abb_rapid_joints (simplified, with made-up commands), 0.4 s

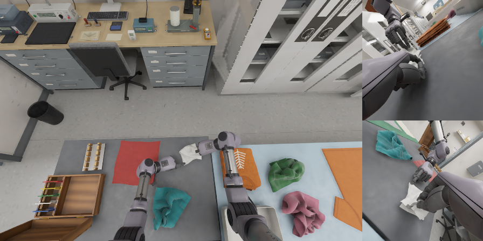R joints 6 0 84 47 -94 -105, 390 -127 877, 9 20 -97, -24 95 18, 0, tips 15 37 125, 21 50 125, 5 51 126, -12 43 56, -28 40 51. L joints -5 -7 73 58 -62 -100, 330 32 787, 11 -35 -93, -28 89 -37, 0, tips 33 -78 94, 26 -110 121, 5 -40 64, -11 -37 59, -27 -37 55. Torso joints 647. Base. Camera 220 -2 1737, 41 -1 -91, -3 -100 0
T_ROB_R: MoveAbsJ [5.5,-0.3,84.1,47.3,-93.6,-104.7], v10, fine, tool0;
T_ROB_R: g_MoveTo 0.0;
T_ROB_R: Set_thumb [14.7,37.4,125.3];
T_ROB_R: Set_index [20.6,49.5,125.4];
T_ROB_R: Set_middle [5.0,50.8,126.1];
T_ROB_R: Set_ring [-11.8,43.5,55.5];
T_ROB_R: Set_little [-27.7,40.0,50.6];
T_ROB_L: MoveAbsJ [-5.5,-6.6,73.4,57.9,-62.4,-100.3], v10, fine, tool0;
T_ROB_L: g_MoveTo 0.0;
T_ROB_L: Set_thumb [32.8,-78.1,94.2];
T_ROB_L: Set_index [26.4,-110.1,121.3];
T_ROB_L: Set_middle [5.0,-40.4,63.8];
T_ROB_L: Set_ring [-11.2,-37.2,59.0];
T_ROB_L: Set_little [-26.9,-36.5,54.8];
Set_torso [646.8];
Set_base [0.0,0.0,0.0];

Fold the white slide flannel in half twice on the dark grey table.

T_ROB_R: MoveAbsJ [9.7,-2.3,83.0,50.5,-97.7,-99.3], v150, fine, tool0;
T_ROB_R: Set_thumb [18.1,67.2,112.7];
T_ROB_R: Set_index [19.7,35.3,119.6];
T_ROB_R: Set_middle [5.0,36.3,118.1];
T_ROB_R: Set_ring [-11.6,43.6,55.5];
T_ROB_R: Set_little [-27.4,39.7,50.9];
T_ROB_L: MoveAbsJ [-5.5,-6.8,73.3,56.9,-62.2,-100.2], v10, fine, tool0;
T_ROB_L: Set_thumb [33.4,-78.8,94.3];
T_ROB_L: Set_index [26.4,-105.2,123.2];
T_ROB_L: Set_middle [5.0,-40.4,63.7];
T_ROB_L: Set_ring [-11.5,-36.8,59.5];
T_ROB_L: Set_little [-26.7,-36.6,54.7];
Set_base [0.0,0.1,0.0];
